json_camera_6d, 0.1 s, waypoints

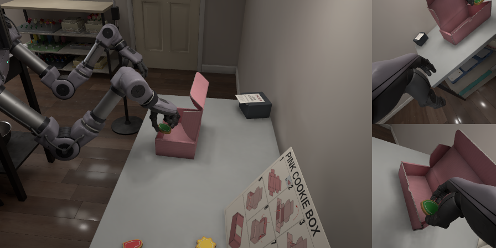R -79 8 1050, -1 83 56, 84 -29 45, 39, tips 15 20 124, 23 74 125, 5 74 125, -12 42 58, -28 39 53. L -246 -226 1370, -2 83 56, -97 -14 18, 70, tips 15 -4 124, 24 -89 125, 5 -89 125, -11 -40 66, -27 -38 59. Base. Camera 1506, 2 -83 -56
{"right": {"position": [-0.079, 0.008, 1.050], "rotation": [-0.537, -0.473, 0.698, 0.843, -0.294, 0.450], "gripper": 0.039, "thumb": [0.015, 0.020, 0.124], "index": [0.023, 0.074, 0.125], "middle": [0.005, 0.074, 0.125], "ring": [-0.012, 0.042, 0.058], "little": [-0.028, 0.039, 0.053]}, "left": {"position": [-0.246, -0.226, 1.370], "rotation": [-0.224, 0.542, -0.810, -0.974, -0.142, 0.175], "gripper": 0.070, "thumb": [0.015, -0.004, 0.124], "index": [0.024, -0.089, 0.125], "middle": [0.005, -0.089, 0.125], "ring": [-0.011, -0.040, 0.066], "little": [-0.027, -0.038, 0.059]}, "base": [0.000, 0.000, 0.000]}

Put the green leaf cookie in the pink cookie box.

{"right": {"position": [-0.064, 0.003, 1.072], "rotation": [-0.609, -0.453, 0.651, 0.793, -0.334, 0.509], "gripper": 0.025, "thumb": [0.016, 0.025, 0.123], "index": [0.023, 0.070, 0.124], "middle": [0.005, 0.071, 0.124], "ring": [-0.012, 0.042, 0.058], "little": [-0.027, 0.039, 0.054]}, "left": {"position": [-0.245, -0.226, 1.370], "rotation": [-0.220, 0.538, -0.814, -0.976, -0.128, 0.178], "gripper": 0.070, "thumb": [0.015, -0.004, 0.124], "index": [0.024, -0.089, 0.125], "middle": [0.005, -0.089, 0.125], "ring": [-0.011, -0.040, 0.066], "little": [-0.027, -0.038, 0.059]}, "base": [0.000, 0.000, 0.000]}
